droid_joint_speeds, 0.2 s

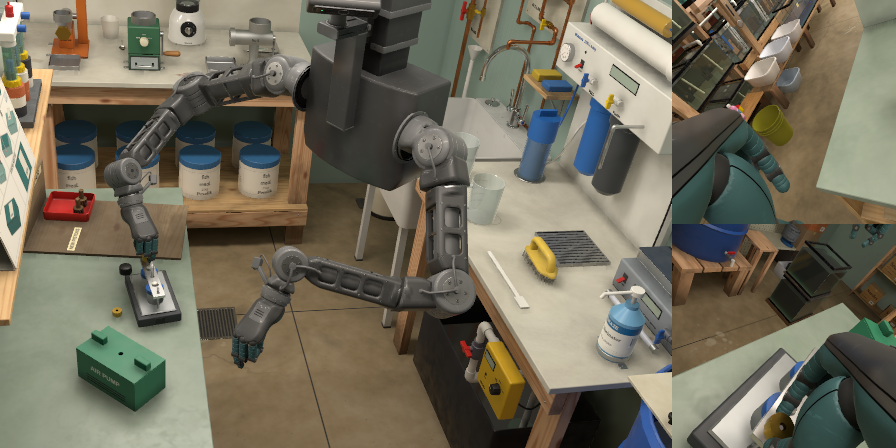R joints 19 64 -41 97 97 -58 -69, 437 -317 105, -1 -2 -100, 19 98 -2, 8, tips 15 30 124, 16 64 125, 6 43 69, -10 40 61. L joints 30 38 -43 109 18 -82 56, 553 202 188, 1 0 -100, -98 -18 -1, 16, tips 15 -25 124, 15 -69 126, 7 -43 74, -10 -40 66. Torso joints 632. Base. Camera 1422 1078 1342, -66 -52 -54, -68 73 12

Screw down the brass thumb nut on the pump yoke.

[-0.41, 0.41, 0.01, 0.57, -0.76, 1.17, 1.97, 1.00, 0.000, 0.000, 0.000, 0.000, 0.000, 0.000, 0.000, 0.000, -0.009, 0.000, 0.000, -0.009, 0.00, 0.00, 0.00, 0.00, 0.00, 0.00, 0.00, 0.84, 0.000, 0.000, 0.000, 0.000, 0.000, 0.000, 0.000, 0.000, 0.000, 0.000, 0.000, 0.000, 0.000, 0.000, 0.000, 0.00]
